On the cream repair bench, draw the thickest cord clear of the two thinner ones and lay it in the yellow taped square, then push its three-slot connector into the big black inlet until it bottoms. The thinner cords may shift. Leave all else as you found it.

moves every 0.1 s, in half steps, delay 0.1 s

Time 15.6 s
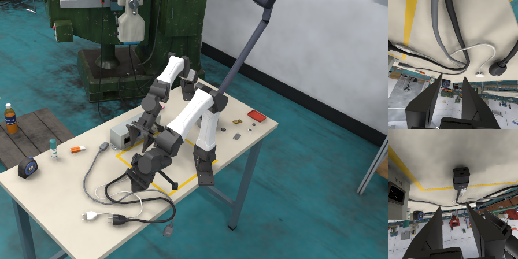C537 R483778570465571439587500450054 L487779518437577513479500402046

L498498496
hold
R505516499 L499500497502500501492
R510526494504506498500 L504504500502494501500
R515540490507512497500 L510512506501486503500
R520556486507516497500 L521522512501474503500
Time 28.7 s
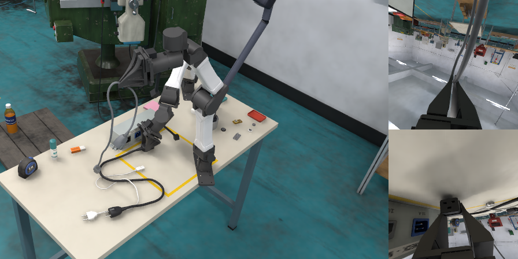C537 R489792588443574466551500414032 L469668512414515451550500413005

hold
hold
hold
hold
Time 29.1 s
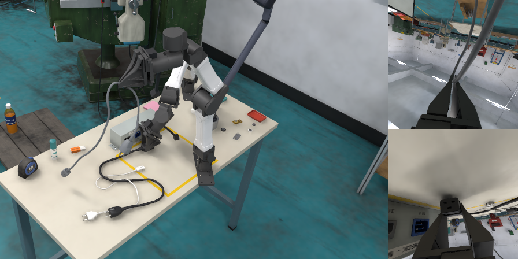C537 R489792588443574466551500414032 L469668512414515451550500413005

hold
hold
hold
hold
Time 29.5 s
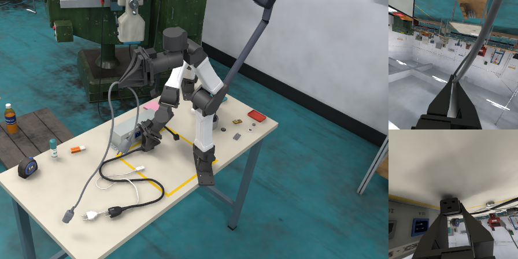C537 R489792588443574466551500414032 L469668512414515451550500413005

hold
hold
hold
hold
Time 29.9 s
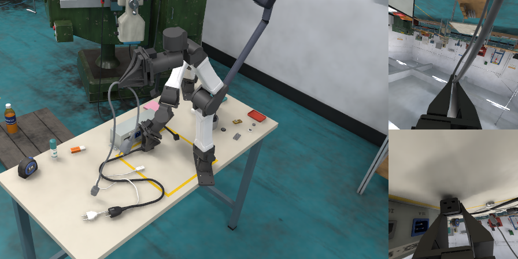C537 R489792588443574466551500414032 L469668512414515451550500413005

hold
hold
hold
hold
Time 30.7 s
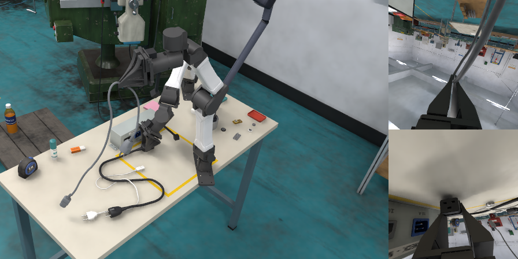C537 R489792588443574466551500414032 L469668512414515451550500413005

hold
hold
hold
hold
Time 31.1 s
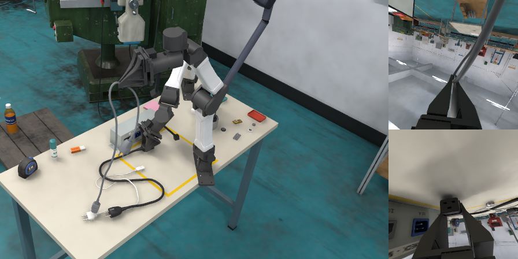C537 R489792588443574466551500414032 L469668512414515451550500413005

hold
hold
hold
hold
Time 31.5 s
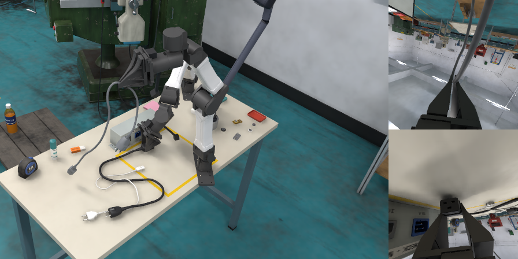C537 R489792588443574466551500414032 L469668512414515451550500413005

hold
hold
R500488507
hold
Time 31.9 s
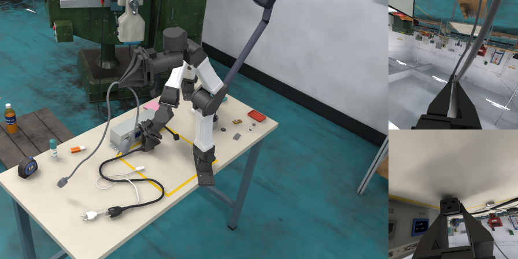C537 R489792588443574466551500414032 L469668512414515451550500413005

hold
hold
hold
hold
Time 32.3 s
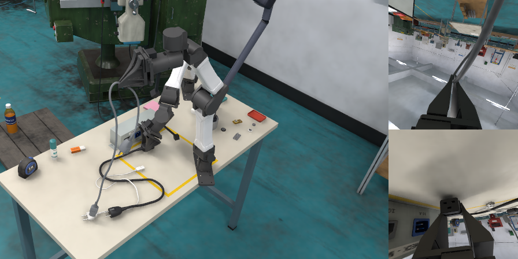C537 R489792589443575466551500414032 L469668512414515451550500413005

hold
hold
hold
hold
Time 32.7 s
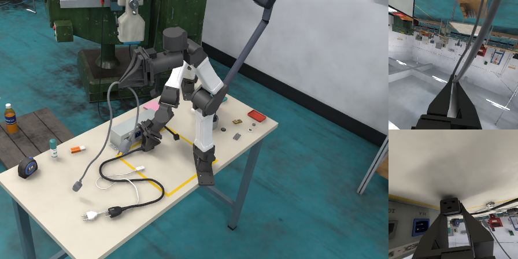C537 R489792589443575466551500414032 L469668512414515451550500413005

hold
hold
hold
hold
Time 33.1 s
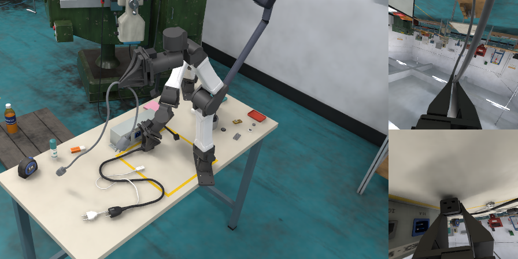C537 R489792589443575466551500414032 L469668512414515451550500413005

hold
hold
hold
hold
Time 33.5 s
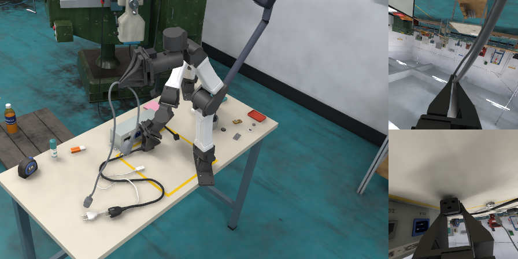C537 R489792589443575466551500414032 L469668512414515451550500413005

hold
hold
hold
hold
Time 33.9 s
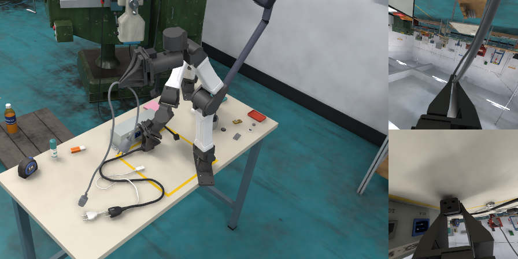C537 R489792589443575466551500414032 L469668512414515451550500413005

hold
hold
hold
hold
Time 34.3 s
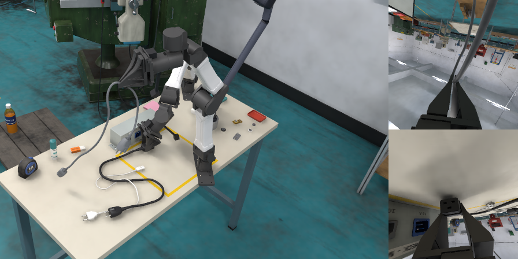C537 R489792589443575466551500414032 L469668512414515451550500413005

hold
hold
hold
hold
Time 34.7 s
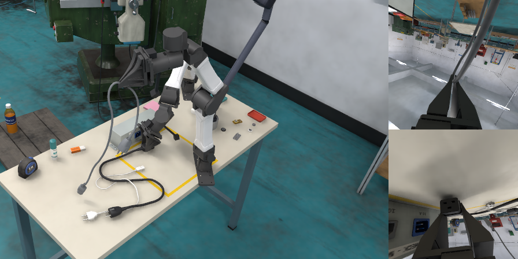C537 R489792589443575466551500414032 L469668512414515451550500413005

hold
hold
hold
hold
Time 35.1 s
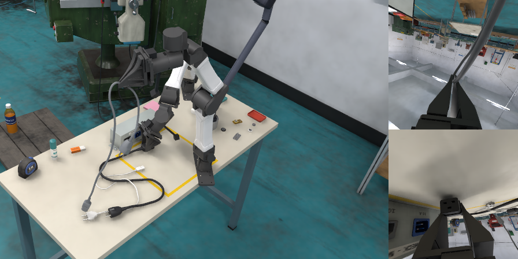C537 R489792589443575466551500414032 L469668512414515451550500413005

hold
hold
hold
hold
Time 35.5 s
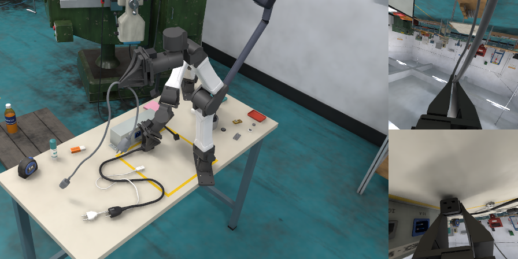C537 R489792589443575466551500414032 L469668512414515451550500413005

hold
hold
hold
hold
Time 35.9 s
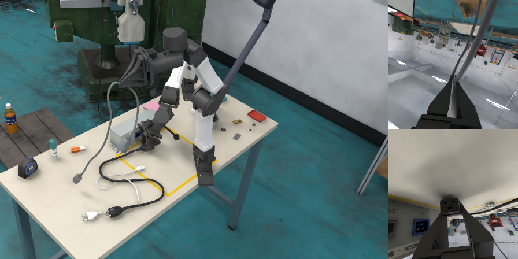C537 R489792589443575466551500414032 L469668512414515451550500413005

hold
hold
hold
hold
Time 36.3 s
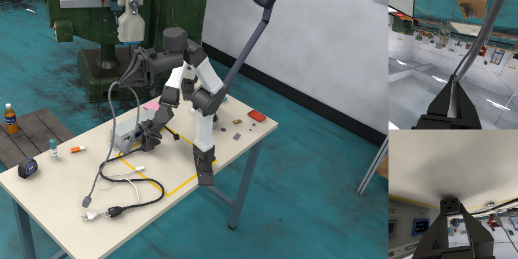C537 R489792589443575466551500414032 L469668512414515451550500413005

hold
hold
hold
hold
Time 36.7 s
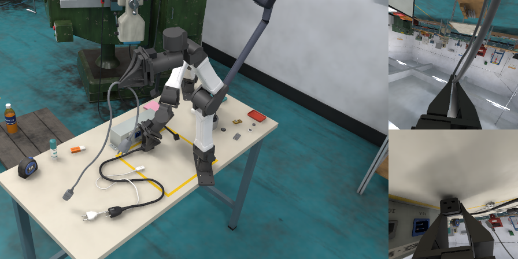C537 R489792589443575466551500414032 L469668512414515451550500413005

hold
hold
hold
hold
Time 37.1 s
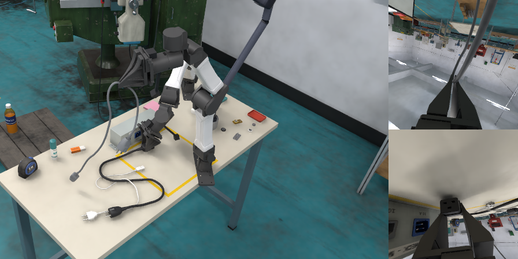C537 R489792589443575466551500414032 L469668512414515451550500413005

hold
hold
hold
hold
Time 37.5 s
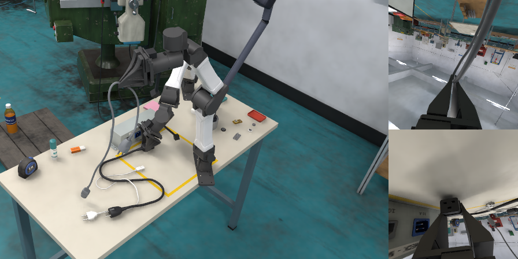C537 R489792589443575466551500414032 L470668512414515451550500413005

hold
hold
hold
hold
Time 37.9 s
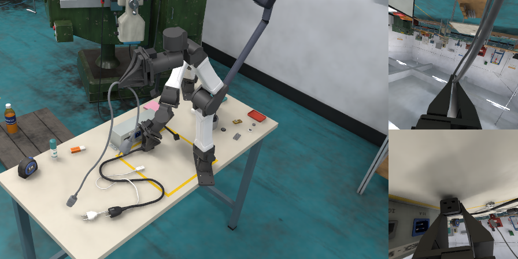C537 R489792589443575466551500414032 L470668512414515451550500413005

hold
hold
hold
hold
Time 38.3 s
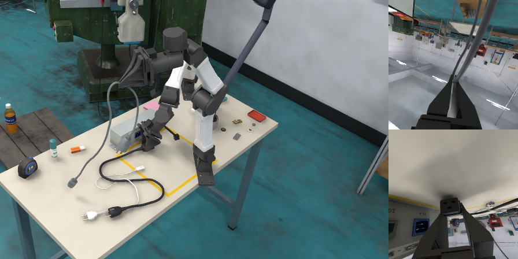C537 R489792589443575466551500414032 L470668512414515451550500413005

hold
hold
hold
hold
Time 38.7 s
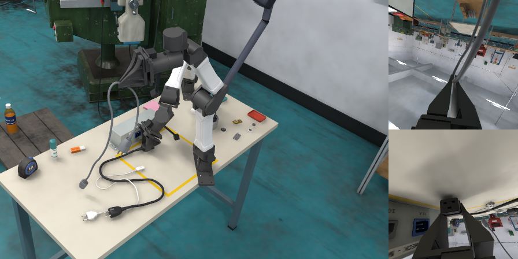C537 R489792589443575466551500414032 L470668512414515451550500413005

hold
hold
hold
hold
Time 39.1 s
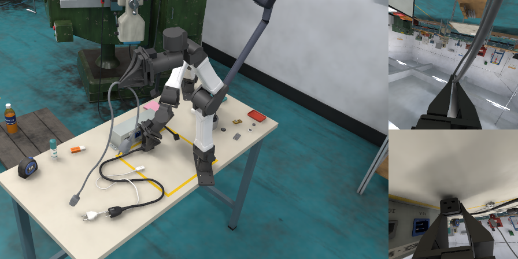C537 R489792589443575466551500414032 L470668512414515451550500413005

hold
hold
hold
hold
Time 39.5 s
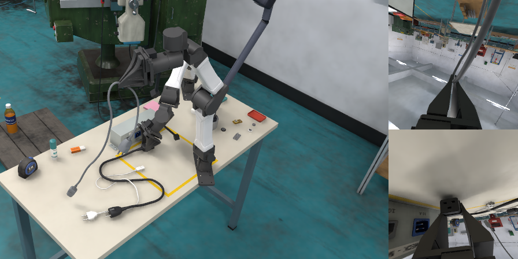C537 R489792589443575466551500414032 L470668512414515451550500413005

hold
hold
hold
hold
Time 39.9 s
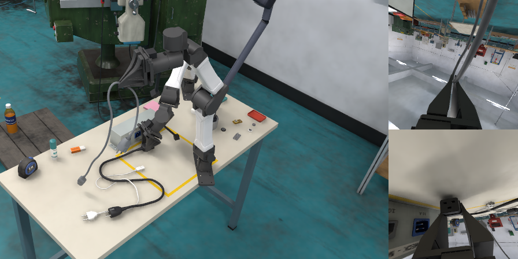C537 R489792589443575466551500414032 L470668512414515451550500413005

hold
R509484520499498502500 L499482506496502507500
R521480536499490502500 L493494508498504503500
R538472557499480502500 L484512507499506497500
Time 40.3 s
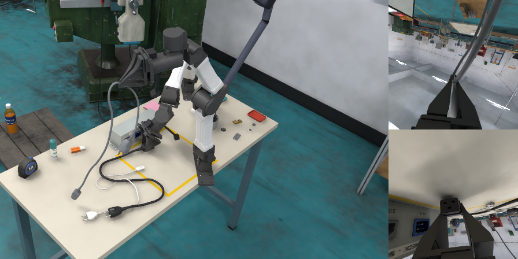C537 R490792590443575466552501414032 L469669512414516451550500413005

R551460567497472501500 L474522508501510494500
R557454576496470500500 L467532513503512490500
R559454577496468500500 L463540511503514488500
R557458576497470501500 L460548509503512488500
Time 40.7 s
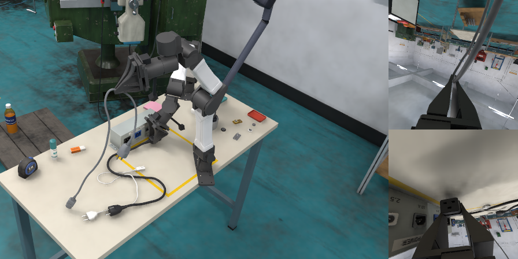C537 R498788604450575457565500424032 L465676513414525456546501411005

R558462579499470502500 L462554505504512486500
R556460578497472501500 L462560505506510485500
R553456576496474502500 L466556506505510487500
R542458562495478501500 L465562507505508487500
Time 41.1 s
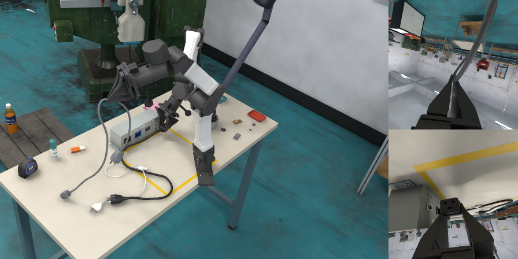C537 R508782619458576450577501436032 L459688514415536462541501409005

R532466547497482501500 L464574506504508486500
R520480528497488501500 L462590505504508486500
L465600505505506484500
L471600506504504486500
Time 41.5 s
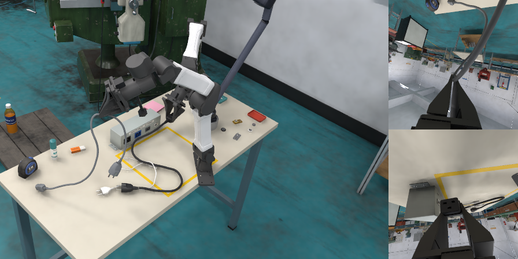C537 R513778626462575446582500442032 L453706515419549469537501407005

L475594506501502487500
R505490499 L475596506500502488500
L476596509500502488500
L474600508501502491500
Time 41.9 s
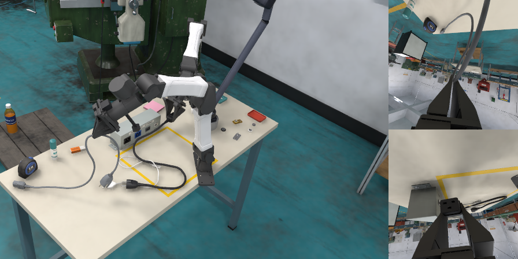C537 R513778627462575446582501442032 L449728516426561472536501407005

L472604504501502491500
L466612503501500491500
L463618504502500489500
L463628504504500489500
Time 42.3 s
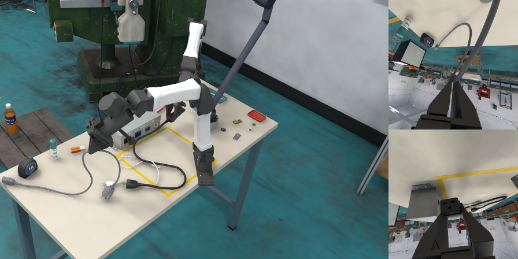C537 R513778627462575446582501442032 L444747517430566473536500407005

L470632503504500489500
L475634504504500489500
L479634504504500489500
L485624505504500489500
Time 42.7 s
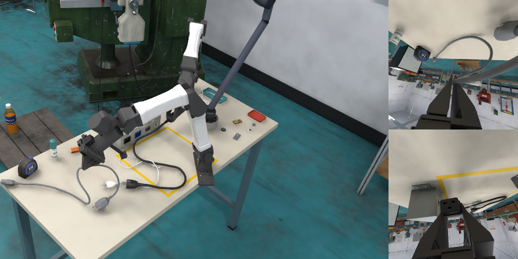C537 R513778627462575446582501442032 L439768517433570475535500406005

L491610507
L495598509502500492500
L499590506
L502580504504498493500
